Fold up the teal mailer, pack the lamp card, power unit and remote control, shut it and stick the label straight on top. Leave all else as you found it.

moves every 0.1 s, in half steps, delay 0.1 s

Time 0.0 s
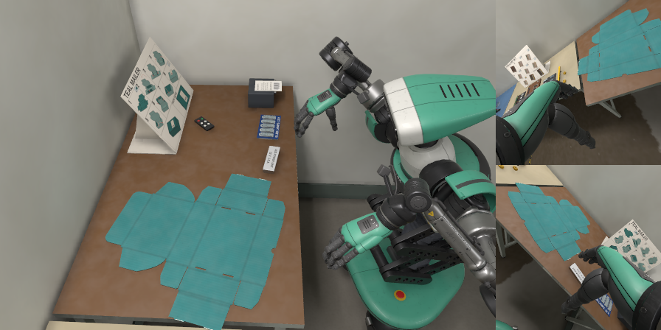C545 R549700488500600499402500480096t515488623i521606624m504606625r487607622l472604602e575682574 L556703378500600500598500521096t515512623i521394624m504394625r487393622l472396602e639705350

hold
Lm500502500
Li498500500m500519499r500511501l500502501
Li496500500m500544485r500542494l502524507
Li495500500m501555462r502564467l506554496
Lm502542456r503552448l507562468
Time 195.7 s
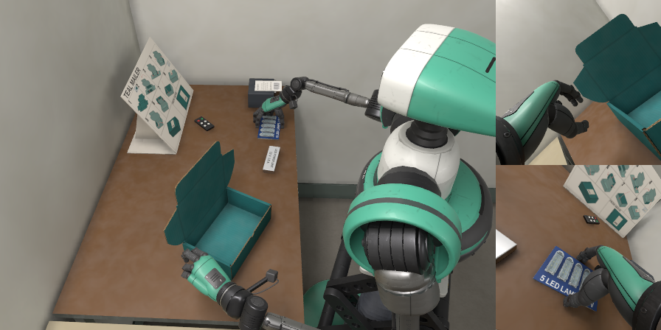C545 R517753560499600501401499514084t515499624i524596625m506600625r490540566l478539560e604692506 L462721380447570549551572452039t515480624i524426625m507426626r490460566l479461560e577714321

Rt500499500i500501500m500495500
Ri500501500m500495500
Rm500495500
Rt500508501i500496501m500498500r500500499l501500499
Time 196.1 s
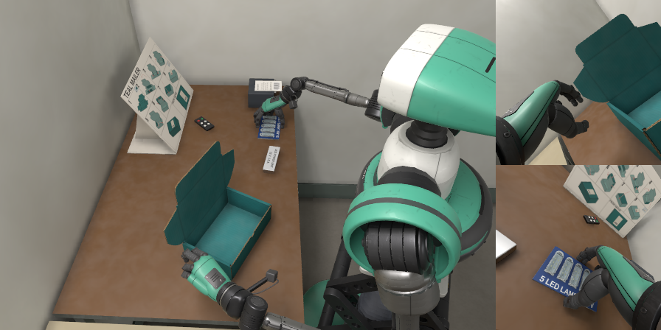C545 R517753560499600501401499514083t515497624i524596625m506594625r490540566l478539560e604692506 L462721380447570549551572452039t515480624i524426625m507426626r490460566l479461560e577714321

Rt501516501i499492501m500497500r500500497l501500497
Rt501522501i499489501m500493500
Rm500492500r500500497l501500497
Rt500515501i500492501m500493500r500500497l501500497
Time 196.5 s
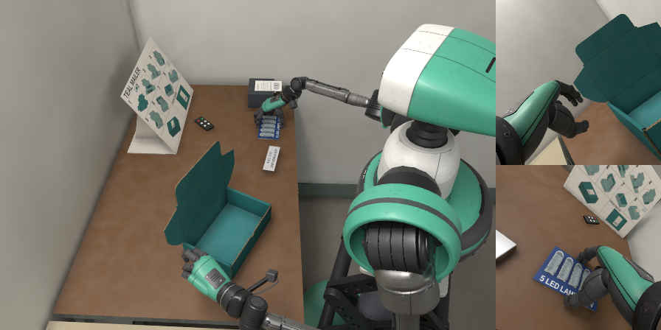C545 R517752560499600501401499514078t515501625i524594626m506594625r490540563l479539557e604692506 L462721380447570549551572452039t515480624i524426625m507426626r490460566l479461560e577714321

Rt500508500i500496500m500497500r500500497
Rt500504500l500501498
Ri500499500r499501499
Rt501506500i500496500m500497500l499501500
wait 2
Rt500507500m500497500r500500501l501500501
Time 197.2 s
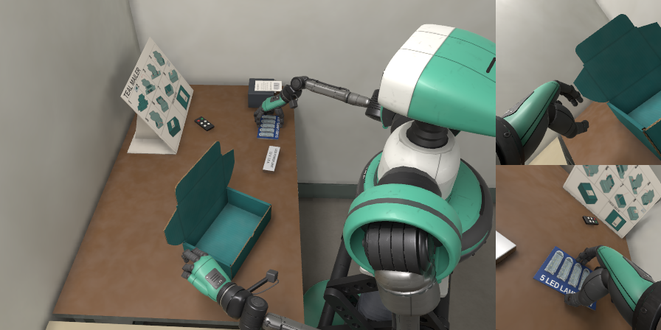C545 R516752561498600501401498514073t515503624i524591625m506592625r490541561l478540555e604692506 L462721380447570549551572452039t515480624i524426625m507426626r490460566l479461560e577714321

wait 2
R500500500
R500492500
R500486500t501508500i500495500m500495500
R500482500t501508500i500494500m500495500r500500499
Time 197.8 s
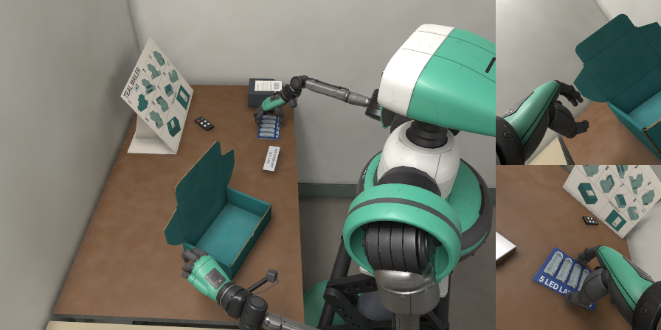C545 R516751561499600501401499514064t515509624i524588626m506589625r490541561l479540555e604691506 L461721380447570549551572452039t515480624i524426625m507426626r490460566l479461560e577714321

R500480500t500508500i500493500m500494500r500501499l500500499
R501476499t499500500i500499500m500498500r500499505l500499504
R500476500t499503500i500495500m500495500
R500484500t500503500i500495500m500495500
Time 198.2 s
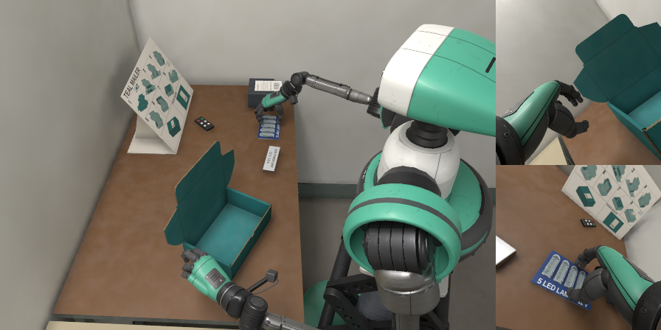C545 R517746560499600501401499514054t515514624i524583626m506584625r490540565l479539558e606690507 L462721380447570549551572452039t515480624i524426625m507426626r490460566l479461560e577714321

Rt500503500i500495500
Rt500503500i500495500m500495500
Rt500504500i500495500m500495500
R500498500i500495500m500495500
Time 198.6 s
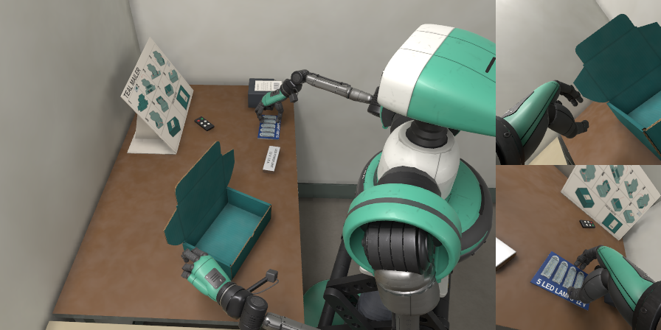C545 R516745560499600501401499514043t515518625i524576626m506577625r490540566l478539559e606690507 L462721380447570549551572452039t515480624i524426625m507426626r490460566l479461560e577714321

R500476500t500504500i500494500m500495500
R500450500t500504500i500494500m500495500
R500452500t500504500i500494500m500495500
R501478499t500504500i500494500m500495500
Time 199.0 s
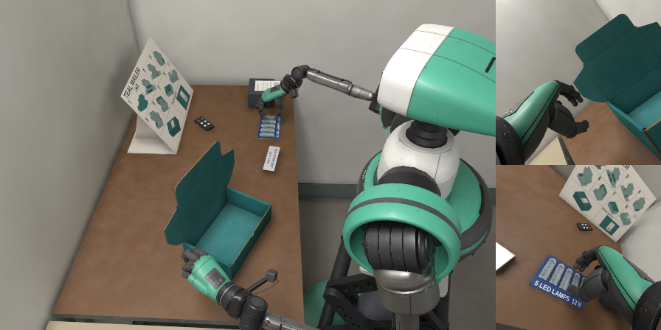C545 R516738561499600501401499514032t515523625i524569626m506571625r490540566l478539559e607688509 L462721380447570549551572452039t515480624i524426625m507426626r490460566l479461560e577714321

Rt500504500i500494500m500495500
Rt500505500i500494500m500495500
Rt500505500i500494500m500495500
Rt500505500i500494500m500495500
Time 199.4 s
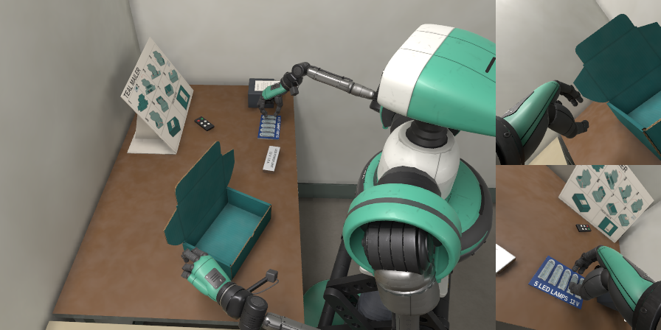C545 R517738560499600501401499514020t515528625i524561626m506565625r490540566l478539559e608687509 L462721380447570549551572452039t515480624i524426625m507426626r490460566l479461560e577714321

Rt500505500i500494500m500495500
Rt500505500i500494500m500495500
Rt500505500i500494500m500495500
Rt500505500i500494500m500495500
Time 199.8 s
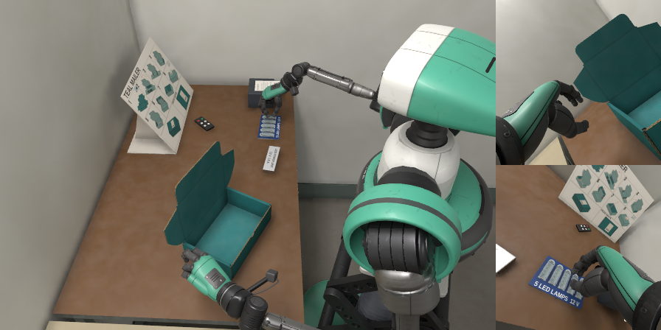C545 R517738560499600501401499514007t515534625i524554626m506559625r490540566l478539559e608688509 L462721380447570549551572452039t515480624i524426625m507426626r490460566l479461560e577714321

Rt500505500m500495500
Rt499500500i500504500m500501500
R500502500t500493500i500513501m500509500
R500506500499498501500t500486500i501518500m500515500
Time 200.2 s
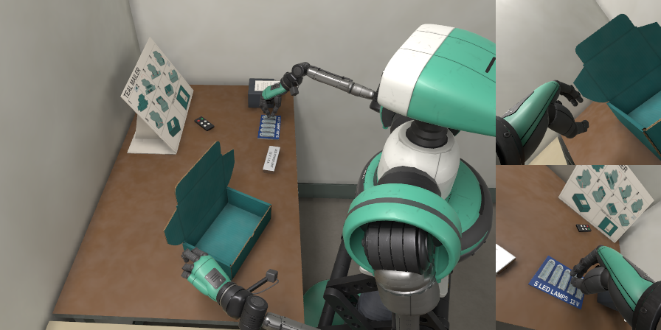C545 R517738560499600501401499514006t515536625i524555626m506558625r490540566l478539559e608688509 L462721380447570549551572452039t515480624i524426625m507426626r490460566l479461560e577714321

R500508500t500483500i500522500m500517500
R500508500t500482500i500519499m500517500
R500508500t500481500i499518499m500518500
R500508500t500481499i500517499m500518500
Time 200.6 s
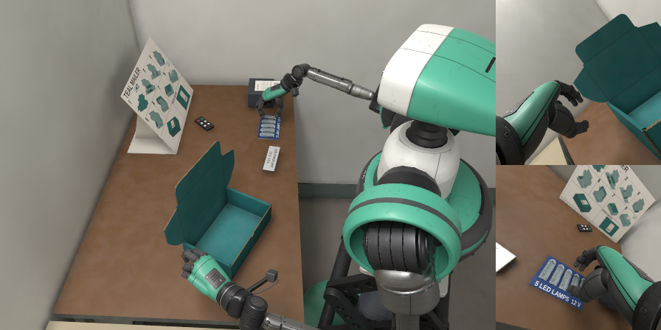C545 R516740560498600500401498513050t515515625i524580626m506580625r490540566l478539559e607688508 L462721380447570549551572452039t515480624i524426625m507426626r490460566l479461560e577714321

R500508500t500481500i500517500m500518500
R499508501t500483499i500516500m500517500
R500508500m500511500
R500506500
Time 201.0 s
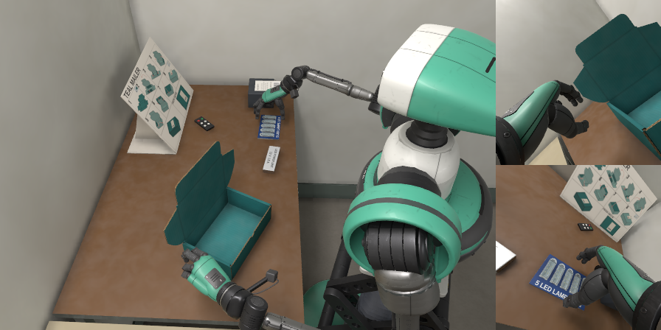C545 R516742561498600500401498513093t515493624i524601626m506601626r490540566l478539559e606689508 L462721380447570549551572452039t515480624i524426625m507426626r490460566l479461560e577714321

R500508500t500498500i500501500
R500508500
R500508500
R500508500
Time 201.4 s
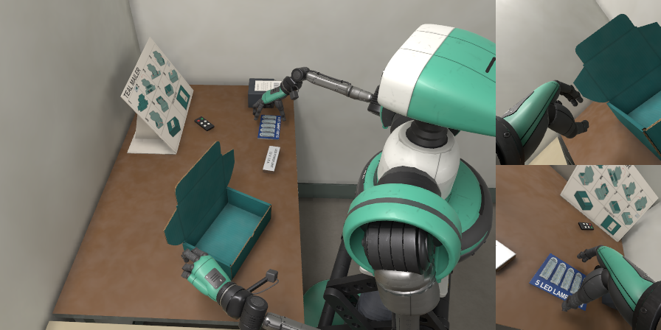C545 R516743561498600500401498513096t515491624i524602625m506602626r490540566l478539559e606689507 L462721380447570549551572452039t515480624i524426625m507426626r490460566l479461560e577714321

R500508500
R500508500500498500500
R500508500
R500510500
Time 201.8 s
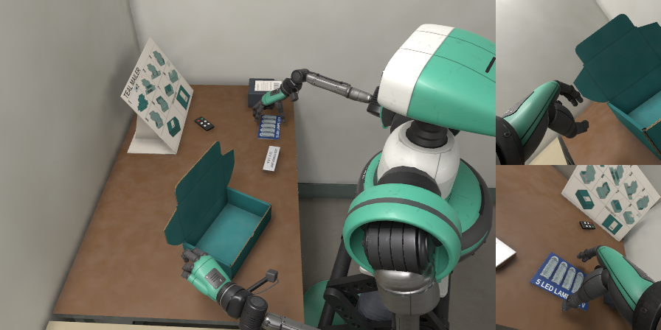C545 R516745561498600500401498512096t515491624i524602625m506602626r490540566l478539559e605690507 L462721380447570549551572452039t515480624i524426625m507426626r490460566l479461560e577714321

R500510500
R500512500
R499512499
R499514499
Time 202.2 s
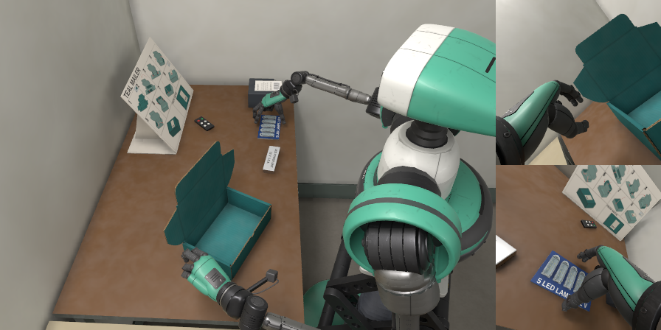C545 R516748560498600500401498512096t515491624i524602625m506602626r490540566l478539559e604690507 L462721380447570549551572452039t515480624i524426625m507426626r490460566l479461560e577714321

R500516500
R500520500
R500520500
R500520500
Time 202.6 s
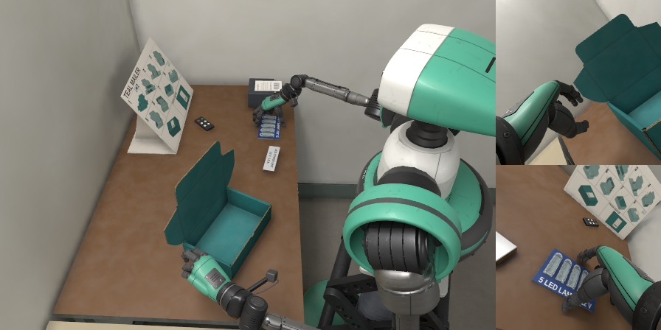C545 R516752560498600500401498512096t515491624i524602625m506602626r490540566l478539559e603692506 L462721380447570549551572452039t515480624i524426625m507426626r490460566l479461560e577714321

R500514500
hold
hold
Rt500506501i500496500m500495500
hold
